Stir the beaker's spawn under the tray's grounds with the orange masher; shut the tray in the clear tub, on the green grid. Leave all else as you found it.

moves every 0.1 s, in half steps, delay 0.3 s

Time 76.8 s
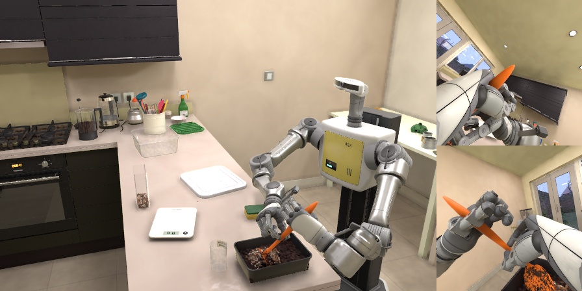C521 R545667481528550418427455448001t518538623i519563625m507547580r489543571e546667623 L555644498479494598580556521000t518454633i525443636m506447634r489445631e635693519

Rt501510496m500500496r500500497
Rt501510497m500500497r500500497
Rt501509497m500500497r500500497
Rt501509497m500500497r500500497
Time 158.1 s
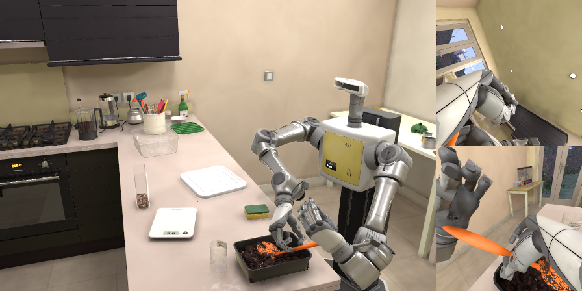C521 R558678485543573448423500436019t516526623i517575624m507547580r489543571e548635618 L565638483472456586574548548000t518456630i527450634m506449634r489445631e635703526

R501498504 Lt499507502i503504499m501495503
Lt498513503i500499501m501494503
hold
hold
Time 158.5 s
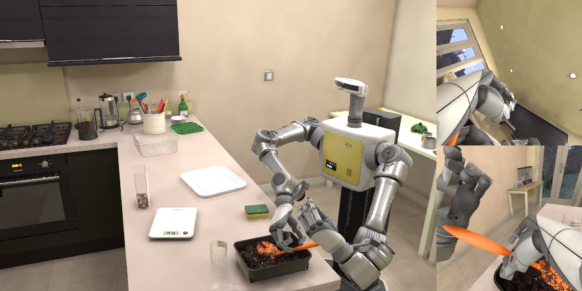C521 R558678485543573448423500436019t516526623i517575624m507547580r489543571e548635617 L565638483472456586574548548000t519451628i526445635m506452632r489445631e635703526

Lt502490497i498508497m500503499
Lt505473489i496517492m499508496
Lt507466484i495520489m499510495
Lt505475488i494514492m499507496
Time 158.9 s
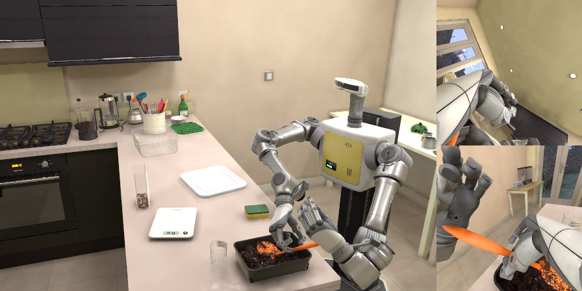C521 R558678485543573448423500436019t516526623i517575624m507547580r489543571e548635617 L565638483472456586574548548002t517463631i526444636m506446635r489445631e635703526

Lt503487494i495509496m500502499
Lt501496497i498509496m500499500
R503498503502498501500 Lt499505501i499504499m501496502
R505500503503496505500 Lt498513503i498498501m501494503
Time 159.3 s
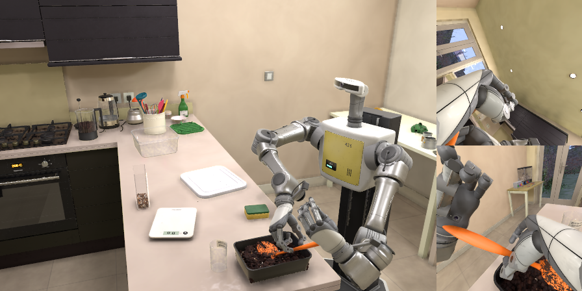C521 R558678485543573448423500436019t516526623i517575624m507547580r489543571e548635617 L565638483472456586574548548000t519450628i526446635m506453632r489445631e635703526

R509500504508490508500 Lt498512503i499497501
R510500506511486512500
R510500506511486510500 Lt501493498i498506498m500502499
R508500506508490508500 Lt505475490i496515493m499507496
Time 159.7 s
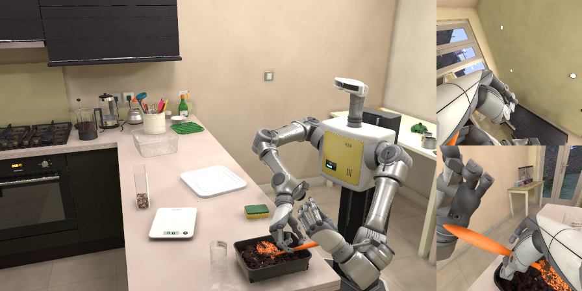C521 R558679485543575449424499435019t516526623i517575624m507547580r489543571e548634617 L565637483472456586574548548000t518454629i527446636m506451633r489445631e635703526

R503500505505494505500 Lt507466484i494520489m499510494
Lt506474486i495516491
Lt503485492i495511494m500503498
R503496505 Lt501494497i498509496m499500500
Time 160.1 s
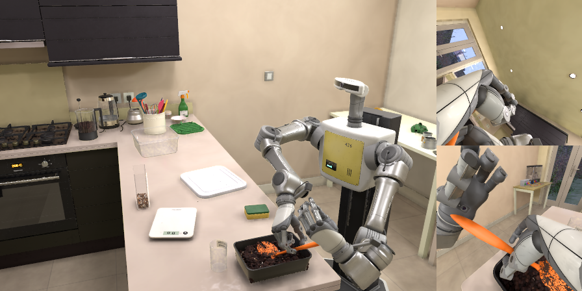C521 R560680485542581458430499428019t516526623i517575624m507547580r489543571e551631615 L565637483472456586574548548000t518456629i526449635m506449633r489445631e635703526

Lt500503500i500505498m500497501
Lt498511503i499499501m500496503
R501498504 Lt498512503i500497502m501495503
Li500498501
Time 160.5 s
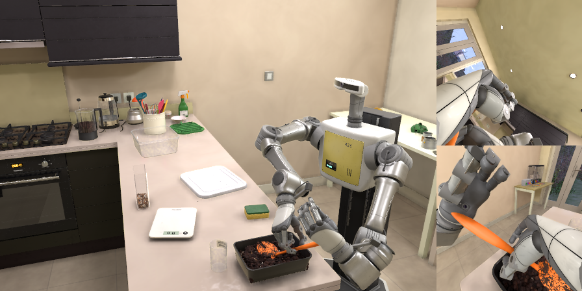C521 R560680485542581460431500427019t516526623i517575624m507547580r489543571e552630614 L565638483472456586574548548000t519451628i527446635m506451632r489445631e635703526

Lt501495499i499505498m500501499
Rt501504500i501496500 Lt505477491i496515493m499507496
Rt501506500i501494500 Lt507466484i494520489m499510494
Lt505475488i495515492
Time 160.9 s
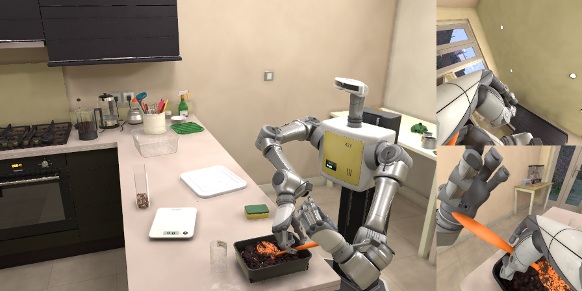C521 R560680485542581460431499427019t516526623i517575624m507547580r489543571e552630614 L565638483472456586574548548001t517463631i526444636m506447635r489445631e635703526

Rt501505500i500494500 Lt503486494i496511495m500503499
Rt501506500i500494500 Lt501496497i498508497m500499501
Rt500502499i500499499 Lt499504500i500504499m501496502
Rt500505498i501495497m500500499r500500499 Lt498512503i499498501m501495502
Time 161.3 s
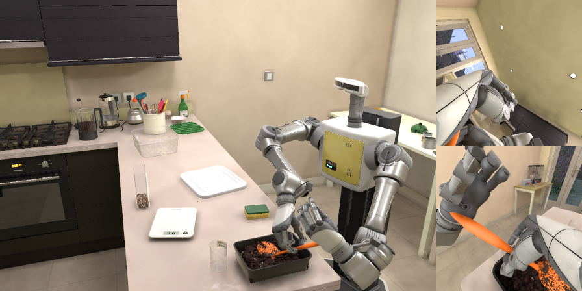C521 R560680485542581460431499427012t516531623i518570624m507547580r489543571e552630614 L565638483472456586574548548000t519451628i525446635m506453631r489445631e635703526

Rt501510496i502490495m500500496r500500497 Lt498511503m501495502
Rt501512496i502488494 Li500498501
Rt501512496i502489495m500500497r500500497 Lt501497499i499503499m500501500
Rt501513496i502489496m500500497r500500497 Lt504479492i497513494m499506497
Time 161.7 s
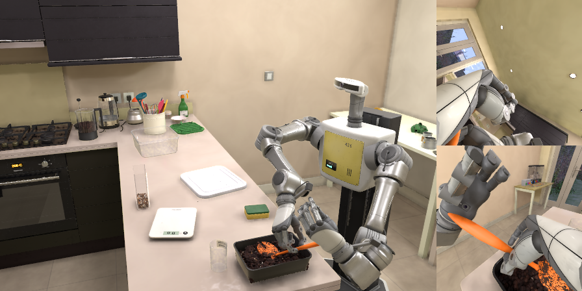C521 R560680485542581460431499427009t517533622i518568624m507547580r489543571e552630614 L565638483472456586574548548000t518455629i526446636m506450633r489445631e635703526

Rt501513496m500500497r500500497 Lt507466484i495520489m499510495
Rt501513496m500500497r500500497 Lt505473488i496515492m499507496
Rt501513496m500500497r500501497 Lt503485493i497511494m500503498
Rt501513496m500500497r500501497 Lt501494497i500509497m499500500
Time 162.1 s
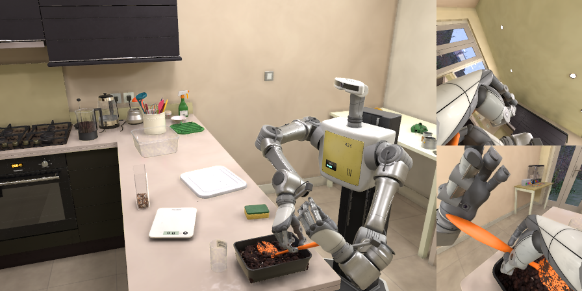C521 R560680485542581460431499427007t517533622i519566623m507547575r489544567e552630614 L565637483472456586574548548000t518457629i525448635m506449633r489445631e635703526

Rt501513496m500500497r500501497 Lt499503500i501505499m500498501
Rt501513495m500501497r500501498 Lt498511503i499498501m500496502
Rt501513495 Lt498511503i500498501
Rt501513495r500502499
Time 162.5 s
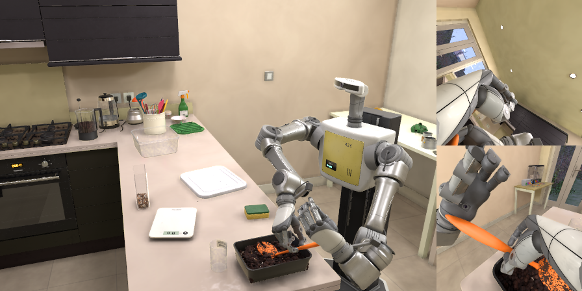C521 R560680485542581460431499427007t517533622i519566623m507547571r489544563e552630614 L565638483472456586574548548000t519452628i527446635m506451633r489445631e635703526

Rt501513496 Lt501496499i499504499m500501500
Rt501513496 Lt504479492i497514494m500506497
Rt501513495 Lt507466484i495520489m499510494
Rt501513495 Lt506472486
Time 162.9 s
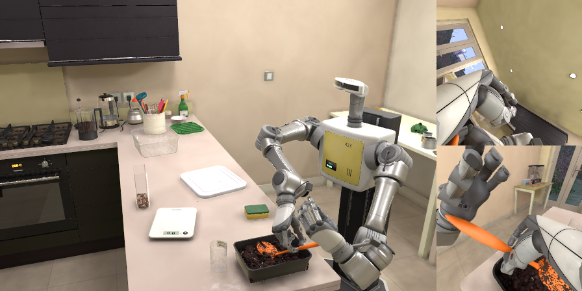C521 R560680485542581460431499427007t517533622i519566623m507548568r489546561e552630614 L565638483472456586574548548002t517463631i526444636m506447634r489445631e635703526

Rt501513495 Lt503484492i496512494m500503498
Rt501513496 Lt501494497i499511496m502497502
Rt501513496 Lt500503500i499505498m501494503
Rt501513495 Lt498511503i498499501m501494504
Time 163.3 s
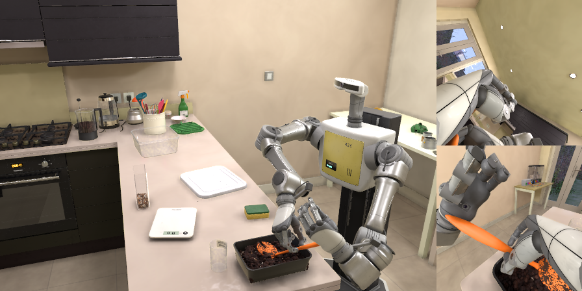C521 R560680485542581460431499427007t517533622i519566623m507548568r489547560e552630614 L565638483472456586574548548000t519451628i524445635m505455630r489445631e635703526

Rt501513495 Lt498512503i499498501m501494503
Rt501513495
Rt501513495 Lt500502500i499502499m500499500
Rt501513495 Lt503483494i497510495m499505498
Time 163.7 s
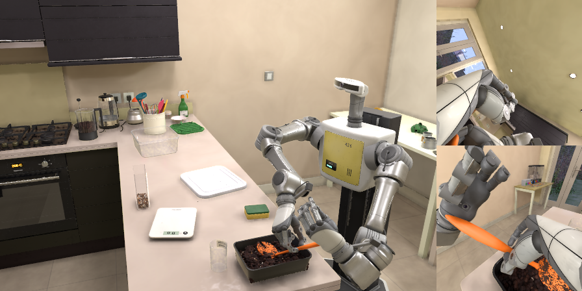C521 R560680485542581460431499427007t517534623i519566623m507548568r489547560e552630614 L565637483472456586574548548000t518454629i526445636m506452632r489445631e635703526

Rt501513495 Lt506469486i496517491m499509495
Rt501513495 Lt506470485i496515491m499508495
Rt501513495 Lt504480491i498511494m500504498
Rt501513495 Lt502491496i500509496m501500500
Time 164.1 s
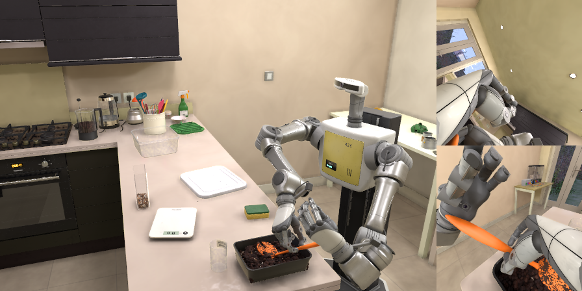C521 R560680485542581460431499427007t517534622i519566623m507548568r489547560e552630614 L565638483472456586574548548000t517460630i524450634m506449634r489445631e635703526

Rt501513495 Lt500501500i500504499m501497502
Rt501513495 Lt498509502i500498501m500495502
Rt501513495 Lt498511502i500497501m500495502
Rt501513495 Li500498501m500496502
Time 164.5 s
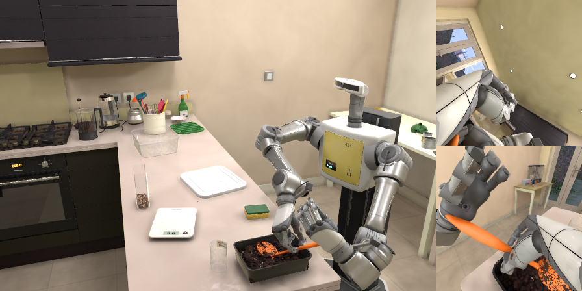C521 R560680485542581460431499427007t517534622i519566623m507548568r489547560e552630614 L565638483472456586574548548000t518453629i526447635m506452632r489445631e635703526

Rt501513495 Lt501493498i499506498m500502500
Rt501513495 Lt505475491i496516493m499507497
Rt501513495i501490496 Lt507466484i495521489m499510494
Rt501513495 Lt506474487i495516491
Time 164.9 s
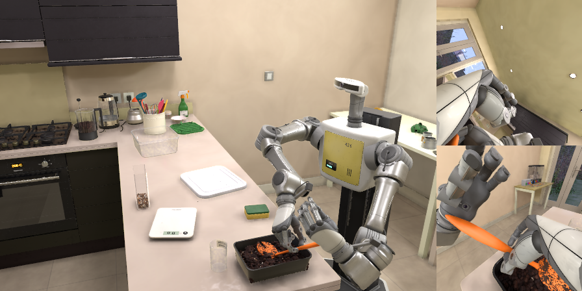C521 R560680485542581460431499427007t517534622i519566623m507548568r489547560e552630614 L565638483472456586574548548002t517463631i526444636m506447634r489445631e635703526

Rt501513495 Lt503485492i497513493m501503498
Rt501513495 Lt501494497i499510496m501498502
Rt501513495 Lt499503500i497503499m501495503
Rt501513495 Lt498511503i497497502m500494503
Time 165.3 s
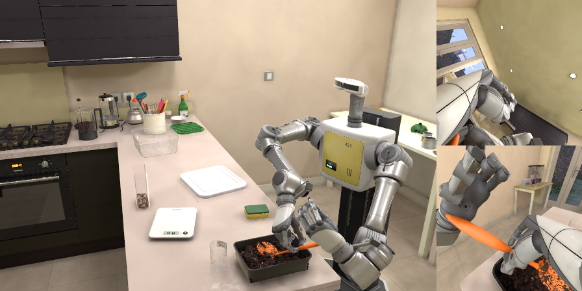C521 R560680485542581460431499427007t517534622i518567623m507548568r489547560e552630614 L565638483472456586574548548000t519451628i524445635m505454630r489445631e635703526

Rt501513495 Lt498513503i499497501m500494503
Rt501513495 Lt498511503
Rt501513495 Lt500502501i499501500
Rt501513495 Lt503482494i497511495m500504497
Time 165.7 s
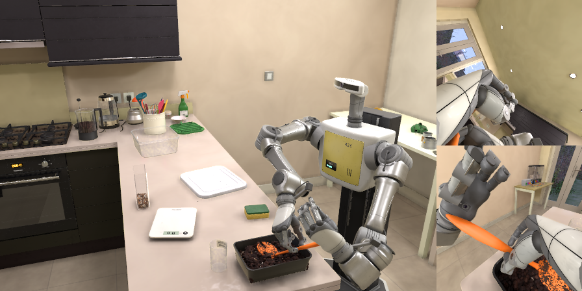C521 R560680485542581460431499427007t517534622i518567623m507548568r489547560e552630614 L565638483472456586574548548000t518454628i526446636m506452632r489445631e635703526

Rt501513495 Lt507468486i495520490m500509495
Rt501513495 Lt506469485i495518490m500509495
Rt501513495 Lt504479490i497515492m499505497
Rt501513495 Lt502488494i499512495m498502499
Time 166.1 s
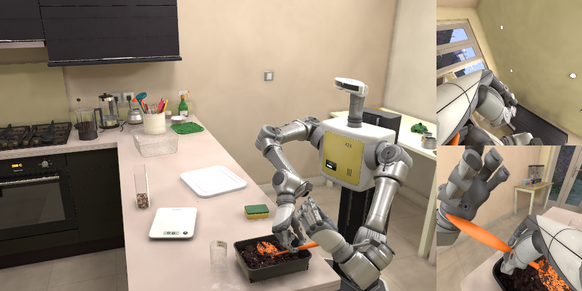C521 R560680485542581460431499427007t517534622i518567623m507548568r489547560e552630614 L565638483472456586574548548000t518458630i525448635m506448634r489445631e635703526

Rt501513495 Lt501496497i501507497m498500500
Rt501513495 Lt499505501i503503500m500497502
Rt501513495 Lt498512503i501498501m501496502
Rt501513495 L501494504i501498501
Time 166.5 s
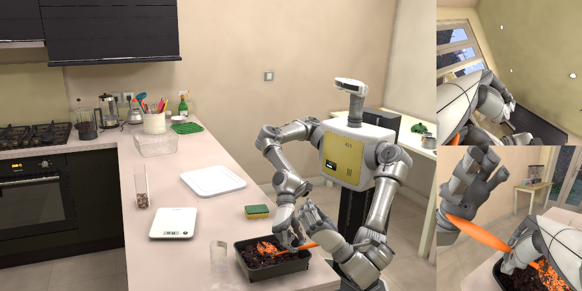C521 R560680485542581460431499427007t517534622i518567623m507548568r489547560e552630614 L565638483472456586574548548000t519453629i522445635m506451633r489445631e635703526

R503494503t501513495 L502490501t499503501i500501499m500499500
R502488501t501513495 L502482500t503482494i498510495m499505497
R502480500t501513495 L503472497t507468486i495518490m499509495
R504476499t501513495 L503462497t506470485i496516491m500508495
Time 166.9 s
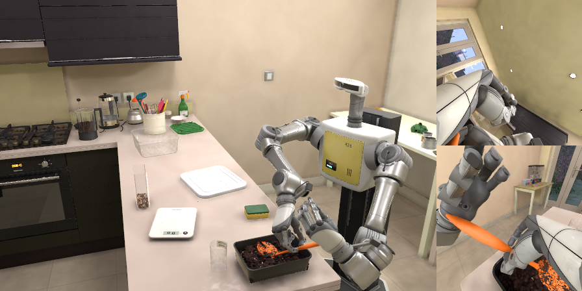C521 R560680485542581460431499427007t517534622i518567623m507548568r489547560e552630614 L565637483472456586574548548000t517462631i525446636m506447635r489445631e635703526

R504472499500502502500t501513495 L503454495t504482492i496512494m500504498
R503472497t501513495 L503452495t502493496i499509496m500500501
R503472495503502503500t501513495 L503450497t500501500i501505499m500497502
R506472492505504505500t501513495 L503448497t498509502i500500501m500495502
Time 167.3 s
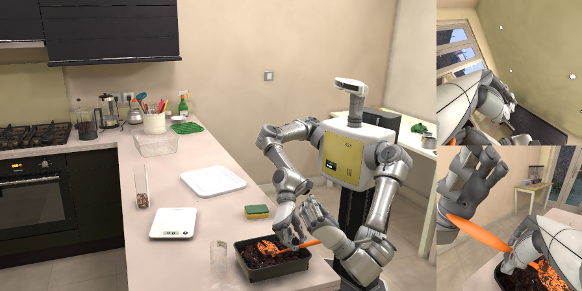C521 R560677484542581460431499427007t517534622i518567623m507548568r489547560e553629614 L565633482472456586574548548000t519452629i524446635m506452632r489445631e634701525

R508472492506504507500t501513495 L503448497t498511503i500498501m500495502
R509478494504504507500t501513495 L504454499
R503484497503502505500t501513495 L502466501t501493498i498505498m500502499
R502490501503502503500t501513495 L501480504t505475490i497512493m500507496
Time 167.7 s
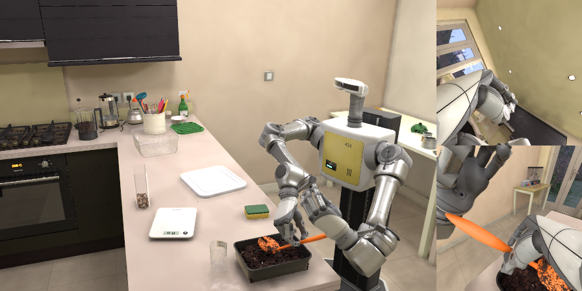C521 R560672483539583461430499429007t517534622i518567623m507548568r489547560e556626612 L566623480472457586574548548000t518455629i526446636m506450633r489445631e633696521

Rt501513495i502490496 L501490504t507466483i496516490m499510494
Rt501513495 L501494504t505476488i496513493m500506497
Rt501513495 Lt502488494i496509496m501502499
Rt500513495 Lt500498498i500508497m501497502
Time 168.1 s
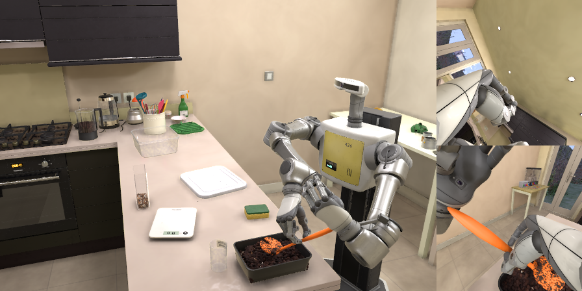C521 R561669481536585463429499430007t517534622i518567623m507548568r489547560e560624609 L566617480472456586574548548000t518457630i525449635m506449633r489445631e633692519

Rt500512496 Lt499506501i503504499m500495503
Rt500512496 Lt498513503i501499501m500494504
Rt500512496 L499498504i501498501
Rt500512496 Li500499500
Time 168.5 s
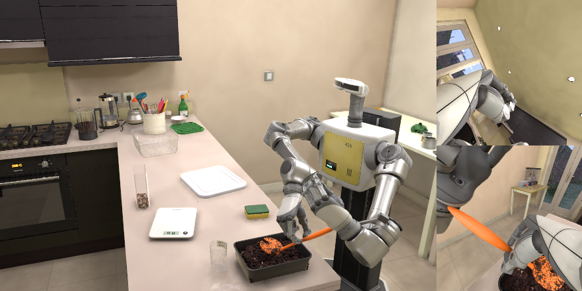C521 R561669481536586462429499430007t517534622i519567624m507548568r489547560e561624609 L566616479472456586574548548000t519452628i525445635m506453631r489445631e633692519

Rt500512496 Lt502491497i498507497m500502498
Rt500512495 L501498506t505474490i496514493m500507495
Rt500512495 Lt507466483i496516490m500510494
Rt500512495 Lt505475488i497512493m500506497
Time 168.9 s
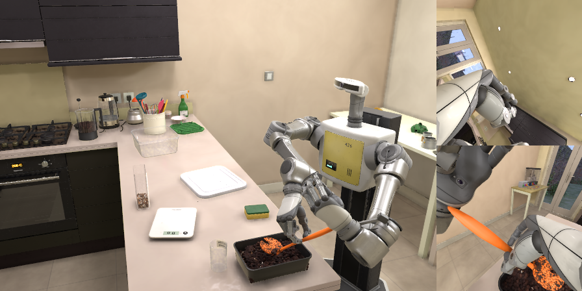C521 R561669481536586462429499430007t517534622i519567624m507548568r489547560e561624609 L566616479472456586574547548001t516464631i525446636m506447635r489445631e633692519

R506498507500496502500t500512496 Lt503485493i499509495m499502499
R509500510503492505500t500512496e509498494 Lt501495497i500505498m498500500
R514504515506484509500t500512496 Lt499503500i500500501m499498501
R522508522511474512500t500512495 Lt498510503i499495502m499496502
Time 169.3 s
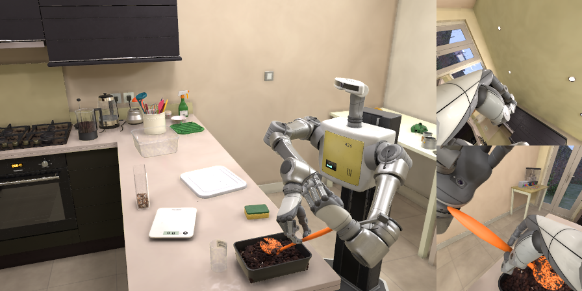C521 R561669481536586462429499430007t517534622i519567624m507548568r489547560e560624609 L566616480472457586574547548000t518455629i524448635m508451633r489445631e633692519

R525512527514468515500t500512495 Lm500497502
R524512531514466515500t500511496 Lt500502502i499500500m500499501
R522510534514466515500t500511496 Lt503482494i497511495m500505497
R521510536514466515500t500511496 Lt507468486i495520490m499509495
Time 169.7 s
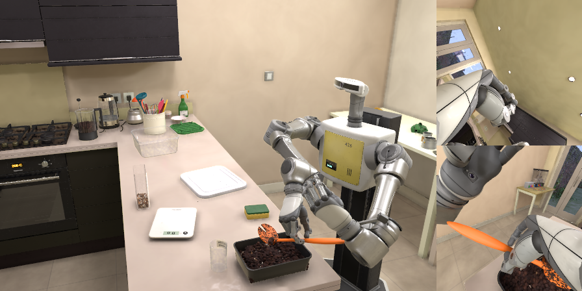C521 R564670483535589470437498423006t517535622i519567624m507548568r489547560e561623609 L566616480472456586574548548000t517459629i526446636m506448634r489445631e633692520

R521510536514466517500t500511496 Lt506471485i496518490m499508495
R517512537514466517500t500511496 Lt504482491i497513493m500504497
R515510538514468515500t500511496 Lt502492496i498509496m501499500
R511510538513468513500t500511496e503500497 Lt500501500i498504499m501497502
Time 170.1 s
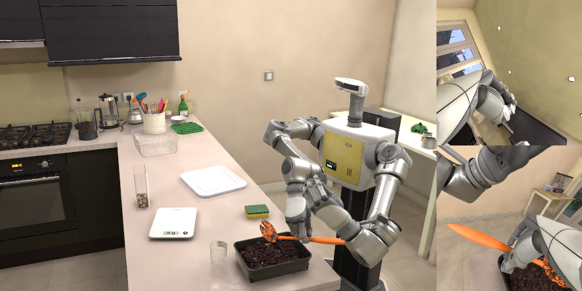C521 R568673490529595487457501410006t517535621i519567624m507548568r489547560e559623610 L566616480472456586574548548000t518455629i524447635m506450633r489445631e633692520

R508506533511474512500t500511496 Lt498510502i498498501m501495503
R506502523508484508500t500511496 Lt498511503i500498501m501495503
R503500514503492503500t500511496
Rt500511496i502489495 Lt500501501i500501500m500499501
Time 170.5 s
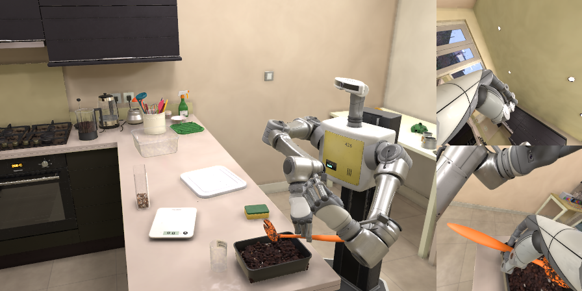C521 R571676497520598502479506402006t517535622i519567624m507548568r489547560e559622611 L566616480472456586574548548000t518453629i526446635m506451632r489445631e633692520

Rt500511496 Lt504482494i497512495m499505497
Rt500511496 Lt507468486i495520490m499509495
Rt500511496i501489495 Lt506469484i495518489m499509494
R499490506500502500500t500511496 Lt505478489i497515492m500506497
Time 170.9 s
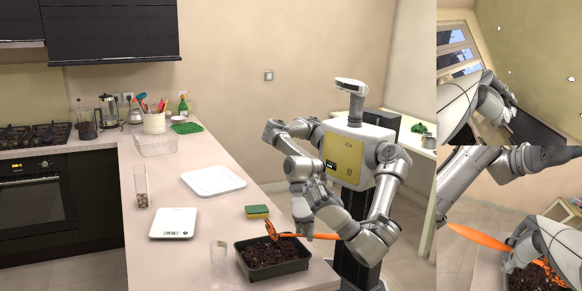C521 R571677500516599506487508401006t517535621i519567624m507548568r489547560e558621611 L566616480472456586574548548001t517463631i526444636m507447635r489445631e633692520

R496482509500504500500t500511496 Lt502489494i499513494m501501499
R489466513500506502500t500511496 Lt501498498i501509497m501497502
R482452519500510502500t500511496 Lt499506501i503504500m500495503
R473446525500516502500t500511496 Lt498512503i499498501m500494503
